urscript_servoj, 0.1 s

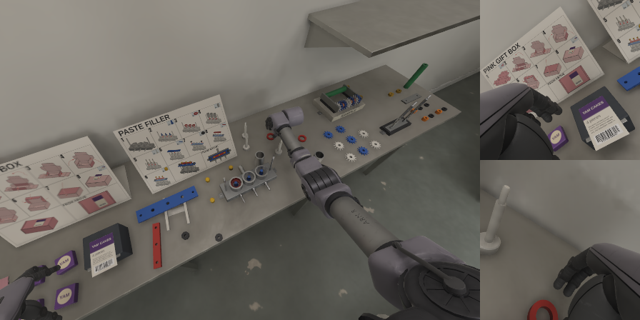R joints 41 23 44 17 -51 0, 651 -525 44, 0 0 -100, 96 -28 -1, 50, tips 15 14 124, 23 79 125, 5 79 125, -11 40 65, -27 38 60. L joints 2 39 134 31 -92 26, 443 358 216, 0 0 -100, -100 0 0, 96, tips 15 12 123, 26 -105 124, 5 -106 125, -16 -106 122, -40 -102 103. Torso joints 527. Base. Head -34 58. Camera 217 -39 776, 44 -30 -85, -56 -83 0
servoj([0.7196, 0.3975, 0.7673, 0.2942, -0.8893, 0.0063]) # right
rq_move(123) # right
set_thumb([0.015, 0.014, 0.124]) # right
set_index([0.023, 0.079, 0.125]) # right
set_middle([0.005, 0.079, 0.125]) # right
set_ring([-0.011, 0.040, 0.065]) # right
set_little([-0.027, 0.038, 0.060]) # right
servoj([0.0397, 0.6838, 2.3461, 0.5464, -1.6098, 0.4584]) # left
rq_move(0) # left
set_thumb([0.015, 0.012, 0.123]) # left
set_index([0.026, -0.105, 0.124]) # left
set_middle([0.005, -0.106, 0.125]) # left
set_ring([-0.016, -0.106, 0.122]) # left
set_little([-0.040, -0.102, 0.103]) # left
set_torso([0.527])
set_base([0.000, 0.000, 0.0000])
set_head([-0.5922, 1.0105])

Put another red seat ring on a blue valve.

servoj([0.7395, 0.3856, 0.6784, 0.2903, -0.8159, -0.0106]) # right
rq_move(124) # right
set_thumb([0.015, 0.015, 0.124]) # right
set_middle([0.005, 0.078, 0.125]) # right
set_ring([-0.012, 0.040, 0.065]) # right
set_little([-0.027, 0.038, 0.059]) # right
